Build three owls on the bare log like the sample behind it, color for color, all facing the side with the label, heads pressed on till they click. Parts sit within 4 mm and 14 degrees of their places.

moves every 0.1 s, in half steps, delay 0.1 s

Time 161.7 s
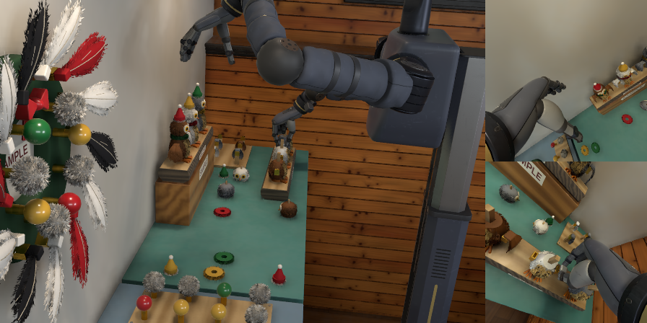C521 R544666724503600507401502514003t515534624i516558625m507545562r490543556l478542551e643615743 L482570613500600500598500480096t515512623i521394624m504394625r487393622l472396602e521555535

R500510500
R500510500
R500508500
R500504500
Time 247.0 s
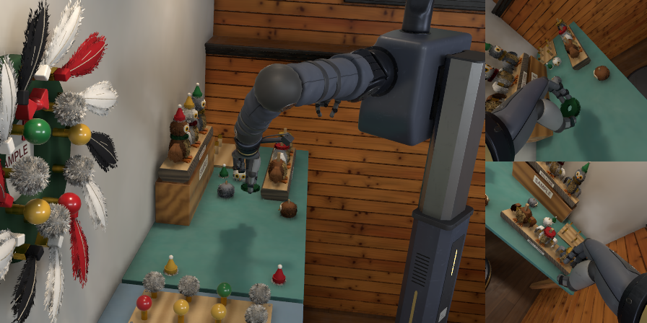C521 R581639733500600500400500497014t514526625i515568625m506543574r490541566l479539559e684583745 L514658617500600500498500400035t514481624i524431626m507431625r490458556l478459551e519568526

L539474612501494502500
L539476612500494500500
L541480613500494500500
L542484613500494500500
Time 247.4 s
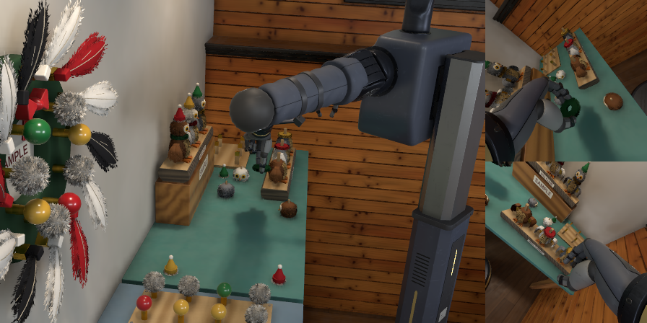C521 R581639733500600500400500497014t514526625i515568625m506543574r490541566l479539559e684583745 L523652641500600500503500400035t514481624i524431626m507431625r490458556l478459551e507584541

L542488613500492500500e459572633
L542490613e472562639
L540496609501494502500e488558635
L538504599501494502500t502491499r500499500e500548621
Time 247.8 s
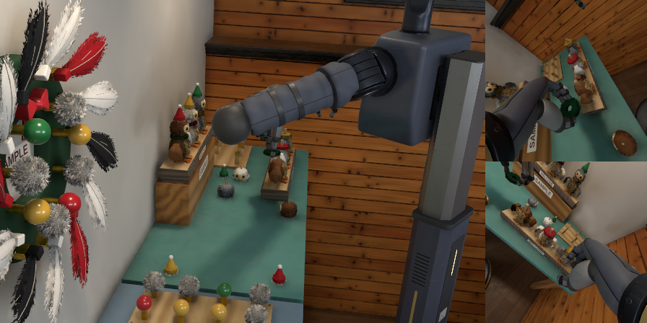C521 R581639733500600500400500497014t514526625i515568625m506543574r490541566l479539559e684583745 L531649666500600500507500400035t514481624i524431626m507431625r490458556l478459551e498601569

L529514572t502490498
L517520543500498500500t502489498i499507498m499504499
L507514517t502487498r500499499
Lt502491499i499506499m500503500
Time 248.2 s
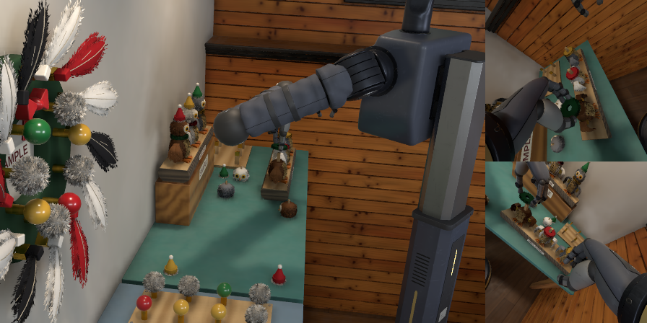C521 R581639733500600500400500497014t514526625i515568625m506543574r490541566l479539559e684583745 L538652682499600499511499401035t515480624i524431626m506431625r490458557l478459551e499609589

hold
Lt501491499m500503499
hold
L500504500
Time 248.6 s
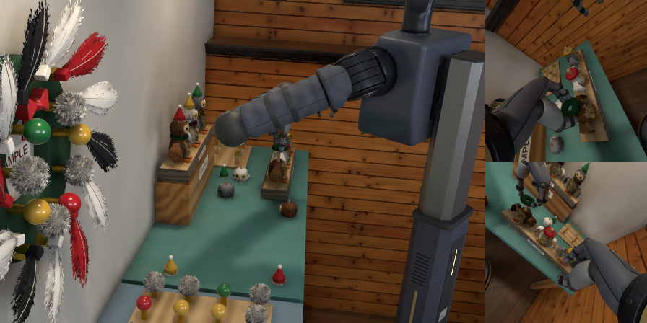C521 R581639733500600500400500497014t514526625i515568625m506543574r490541566l479539559e684583745 L538652683499600500511500401035t516481625i524431626m506431625r490457556l478459551e499609589

L500508500
L500512500
L500512500
L500510500
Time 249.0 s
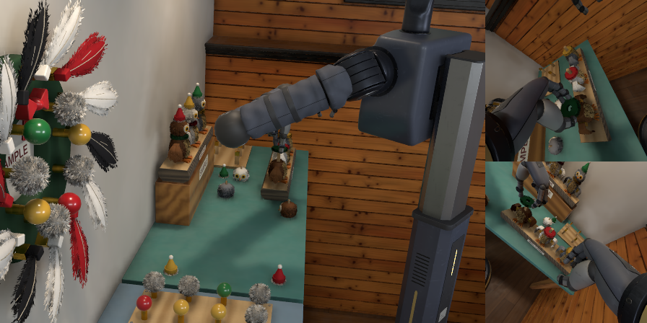C521 R581639733500600500400500497014t514526625i515568625m506543574r490541566l479539559e684583745 L538654683499600500511500401035t515481625i524431626m506431625r490457556l478459551e499610589

L500510500
L500510500
L500512500
L500512500
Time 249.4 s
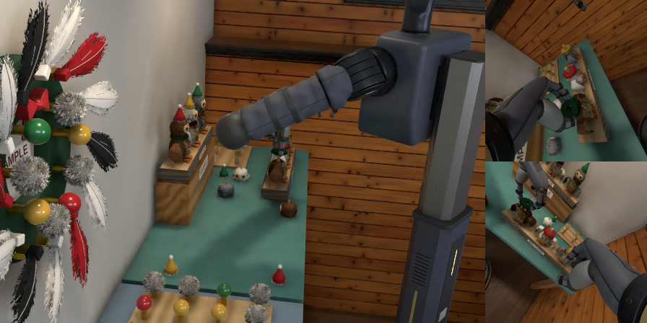C521 R581639733500600500400500497014t514526625i515568625m506543574r490541566l479539559e684583745 L538656683499600500511500401035t515481625i524431626m506431625r490457556l478459551e500611588

L500510500t500491498
L500510500
L500510500
L500510500
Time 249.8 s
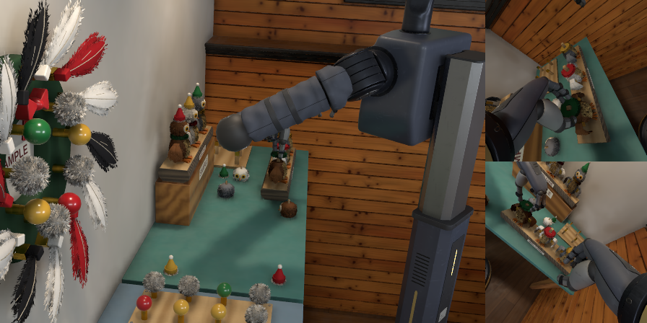C521 R581639733500600500400500497014t514526625i515568625m506543574r490541566l479539559e684583745 L538659683499600500511500401035t515481624i524431626m506431625r490457556l478459551e501612588

L500510500
L499512498
L499512498
L500510500
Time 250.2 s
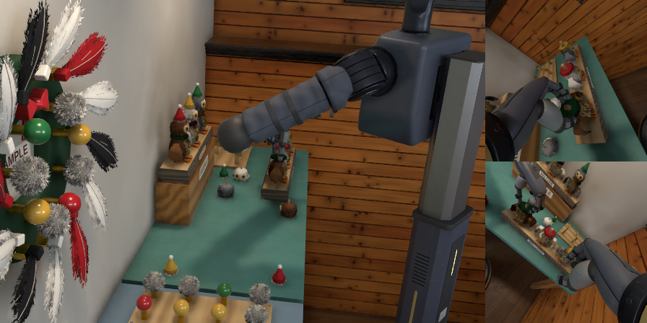C521 R581639733500600500400500497014t514526625i515568625m506543574r490541566l479539559e684583745 L538661683499600500511500401035t515481624i524431626m506431625r490457556l478459551e501613588

L500510500
hold
hold
hold
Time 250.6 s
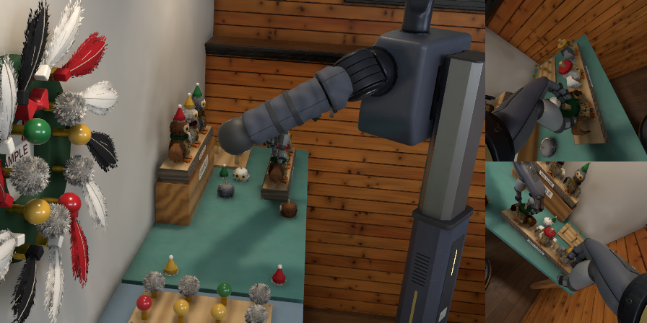C521 R581639733500600500400500497014t514526625i515568625m506543574r490541566l479539559e684583745 L538663683499600500511500401035t515481624i524431626m506431625r490457556l478459551e502614587

Lt501493500i499504499m500502500
L500498500t500497500i500502500m500501500
Lt500501500i500499500m500499500
Lt500502500i500498500m500498500
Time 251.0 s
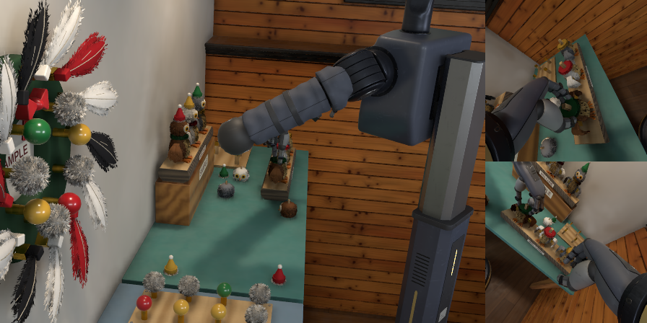C521 R581639733500600500400500497014t514526625i515568625m506543574r490541566l479539559e684583745 L538663683499600500511500401036t514481625i524431626m506431625r490457556l478459551e502614587

Lt500503500i500497500m500497500
Lt500504500i500496500m500496500
Li500492500m500494500r500500503l501502502
L500492500t501503500i500492500m500494500r500501504l500502505
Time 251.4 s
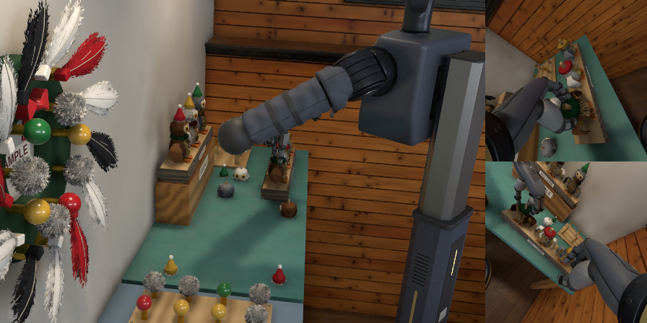C521 R581639733500600500400500497014t514526625i515568625m506543574r490541566l479539559e684583745 L538663683499600500511500401044t514486625i524427626m506426625r490457556l478459551e502614587

L500478500t501507500i500489499m500489500r500502507l500502505
L492468497500492500500t501505500r500501504
L472464490500478500500r500500503l501500502
L452470483500460500500t500501500r500500502l501500502
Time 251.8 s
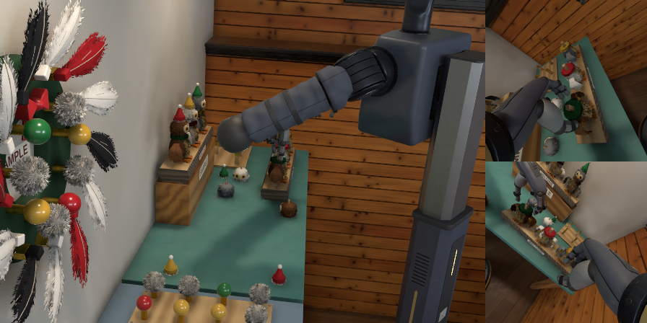C521 R581639733500600500400500497014t514526625i515568625m506543574r490541566l479539559e684583745 L537659683499600500513500401060t515491625i524416625m506416625r490459562l478461556e501613588

L433484478500444500500r500500502e497496477
L420500474500436500500i499500500l500500502e502502478
L415512472500432500500r500501501e505506481
L417522471500432500500r500501501e507512486
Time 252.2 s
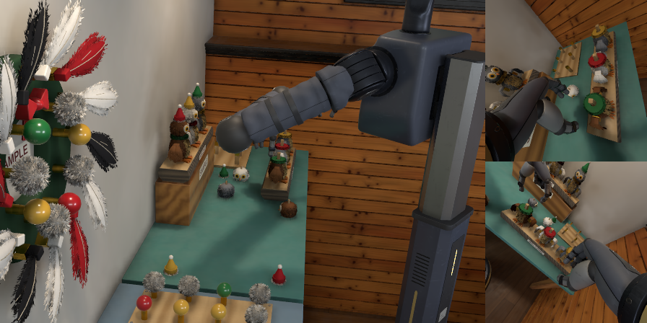C521 R581639733500600500400500497014t514526625i515568625m506543574r490541566l479539559e684583745 L523655678500600500549500413063t515492625i524414625m506414625r490458564l479461558e500612583

L417532471500432500500e510516494
L419544475500432500500e513522499
L426562476498438501500r500500501e515526505
L440570479499450503500
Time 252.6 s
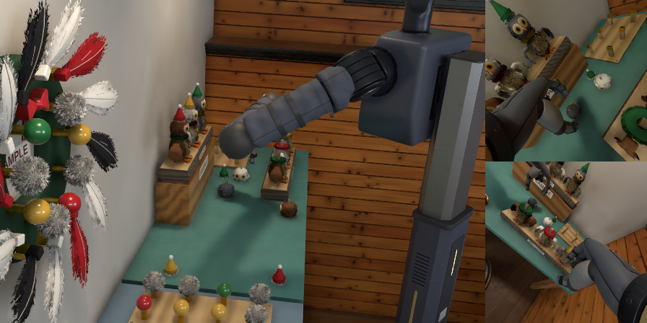C521 R581639733500600500400500497014t514526625i515568625m506543574r490541566l479539559e684583745 L505662672501600500586500449063t515492625i523414625m506414625r490459565l478461559e503615581

L465562488501470502500
L485544495500488500500
L497520499
hold
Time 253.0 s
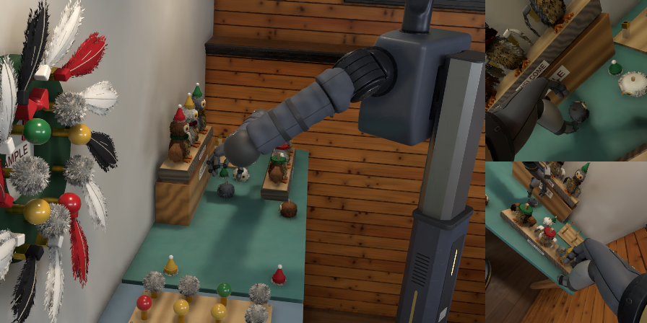C521 R581639733500600500400500497014t514526625i515568625m506543574r490541566l479539559e684583745 L496675669500600500596500472063t515492625i523414625m506414625r490459566l478461559e506620582

hold
L500514500t500495500i500506500m500505500
L500532500
L500544500i500505500m500505500
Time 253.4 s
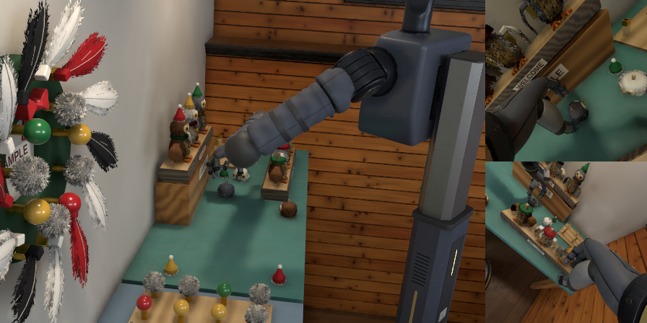C521 R581639733500600500400500497014t514526625i515568625m506543574r490541566l479539559e684583745 L496676669500600500596500472061t515491625i523416625m506415625r490459566l478461559e506621582

L500548500t500496500i500505500m500505500
L500536500t500496500i500505500m500505500
L502520499t500496500i500505500m500505500
L500508500t500496500i500504500m500505500
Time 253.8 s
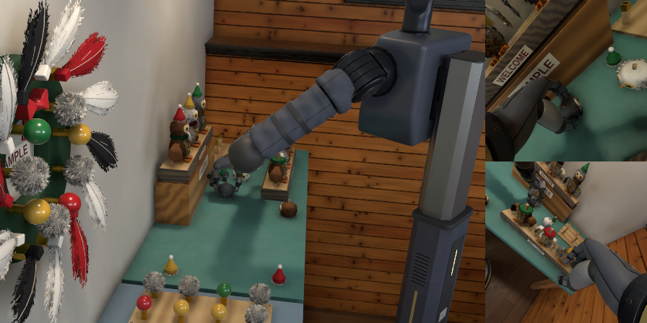C521 R581639733500600500400500497014t514526625i515568625m506543574r490541566l479539559e684583745 L496686669500600500596500472048t515485625i523423625m506423625r490459566l478461559e509624582

Lt500501500i500499500m500501500
L502502499t500494499i500502500m500502499r500500499
Lt501487498i500505500m500505499r500500497l501499498
Lt501482497i499508499m500508498
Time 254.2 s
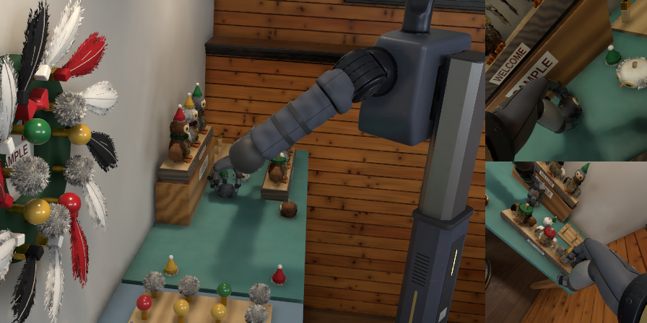C521 R581639733500600500400500497014t514526625i515568625m506543574r490541566l479539559e684583745 L496687669500600500596500472043t515483624i524425625m506425625r490459565l479461559e509624583

Lt501484497r500500497l501499497
L500500500t501483497i499510498m500510498r500500497
L502488506500504500500r500500497l500500498e493490503
L508474514500510500500r500500497l500500498
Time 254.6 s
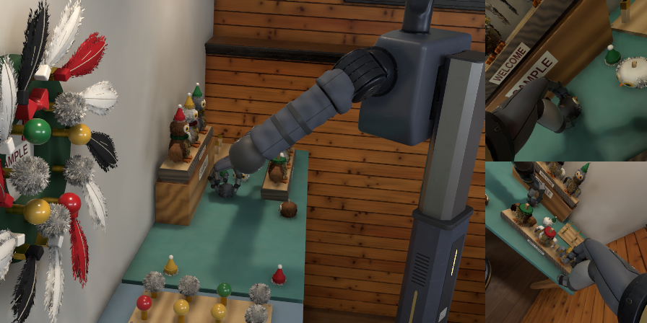C521 R581639733500600500400500497014t514526625i515568625m506543574r490541566l479539559e684583745 L497686670500600500596500471039t515481624i523427625m506427625r490459561l479460556e508624583

L523462536500526500500l500500498
L539454560502544499500r500499497l500499498
L551450577502558499500
L555450583500564500500r500499498l500499498e481474544
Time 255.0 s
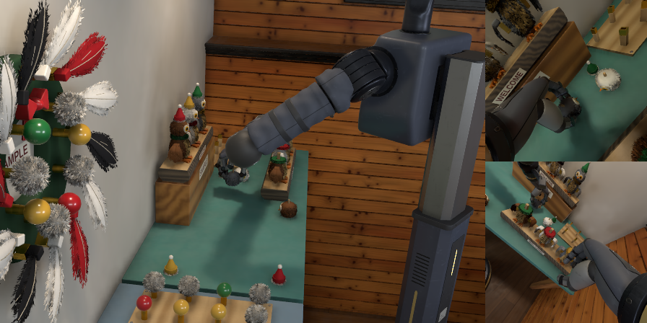C521 R581639733500600500400500497014t514526625i515568625m506543574r490541566l479539559e684583745 L502678679500600500586500449037t515480624i523428625m507428625r490459558l479459553e507622586

L559450586500568500500e481470553
L557450587501568497500r500499498l500499498e484470556
L559450586501566497500e489468563
L559452586502566499500e493466568
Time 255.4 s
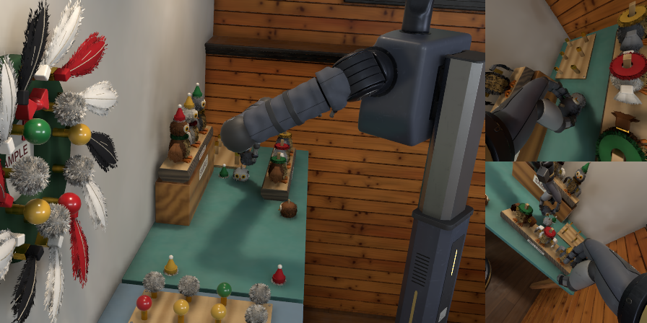C521 R581639733500600500400500497014t514526625i515568625m506543574r490541566l479539559e684583745 L515667698501600500550499414036t515480624i523428625m507428625r490458556l478458551e503616597

L557454587502566499500e498464574
L557456587501566497500
L557456587499568498500
L557460587500568500500
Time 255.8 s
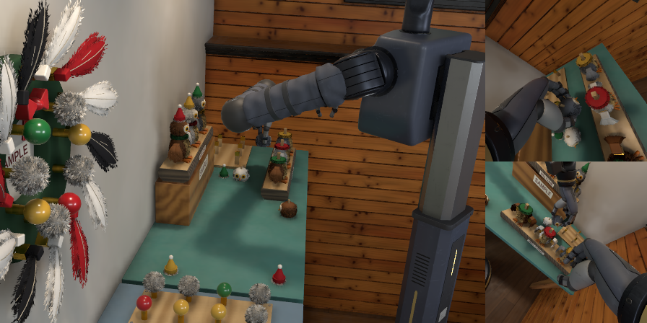C521 R581639733500600500400500497014t514526625i515568625m506543574r490541566l479539559e684583745 L528657717502600500502499400036t515479624i523428625m507428625r490458556l478458551e503608614

L557462587500566500500
L556466585499566498500
L555470583501564497500t501483497i500509499m499509498r499499500
L552480576502560499500e583470602
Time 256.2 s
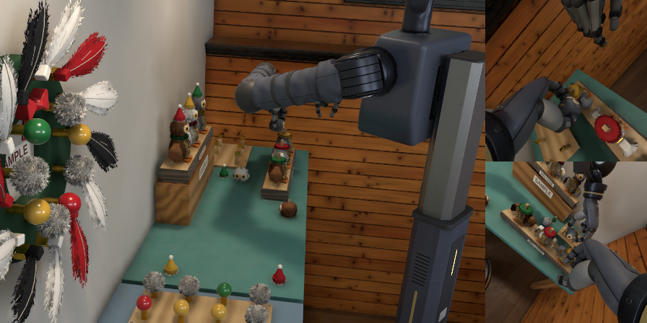C521 R581639733500600500400500497014t514526625i515568625m506543574r490541566l479539559e684583745 L541649736502600498454499411036t515479624i523428625m507428625r490458556l478458551e511601636

L538496556502544499500e572466581
L522508534502528499500e554476554
L506508515
L499502503501504502500
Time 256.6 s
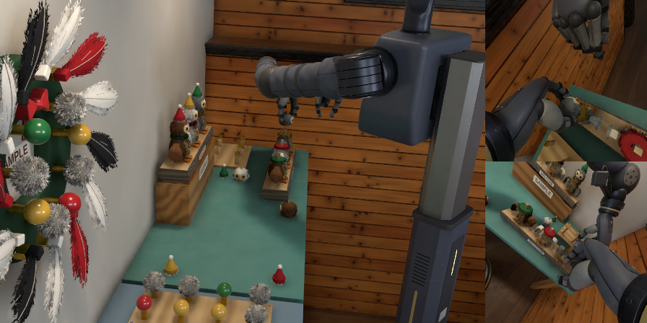C521 R582640733500600500400500497014t514526625i515568625m506543574r490541566l479539559e684583745 L549649747502600498430500429036t515480624i524429626m506429625r490457556l478458551e527595653

hold
hold
L500502500
L500506500
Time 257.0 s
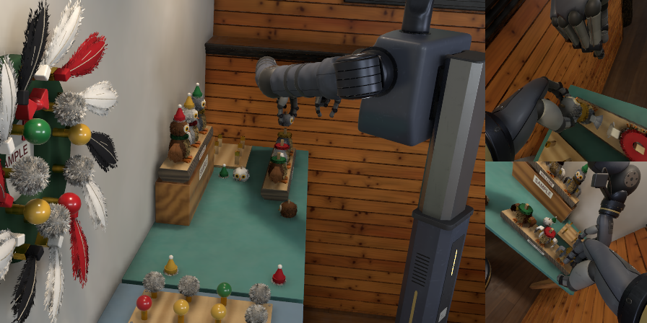C521 R581639733500600500400500497014t514526625i515568625m506543574r490541566l479539559e684583745 L548649747502600498429500429038t515481625i524428626m506428626r490457556l478458551e528594654

L500508500e501496502
L500510500e500494500
L500510500e502500499
L502510499502500499500e498500501
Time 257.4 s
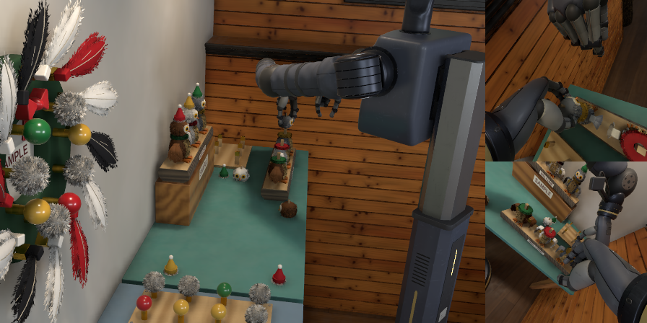C521 R581639733500600500400500497014t514526625i515568625m506543574r490541566l479539559e684583745 L548651747501600498430500429040t515483625i525428626m506427626r490457556l478458551e528594655

L502508499e498502501
L500508500t503479496i498510498
L500510500
L500510500
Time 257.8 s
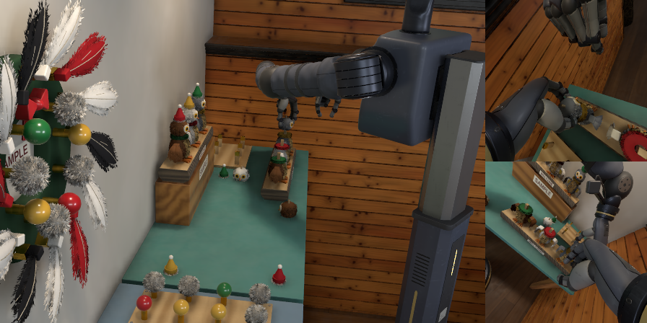C521 R581639733500600500400500497014t514526625i515568625m506543574r490541566l479539559e684583745 L548653747502600499430500429041t515483625i524427626m506427626r490457556l478458551e528594655

L500508500
L499510498
L499512498
L499512498
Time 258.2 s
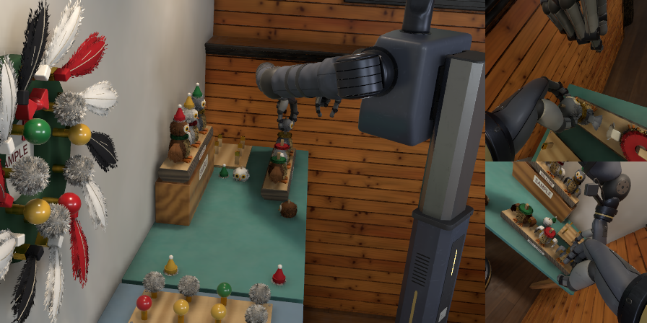C521 R581639733500600500400500497014t514526625i515568625m506543574r490541566l479539559e684583745 L548654747502600499430501429041t516483625i524427626m505427626r490457556l478458551e529595655

L500500500
hold
hold
Lt500479495m501509497
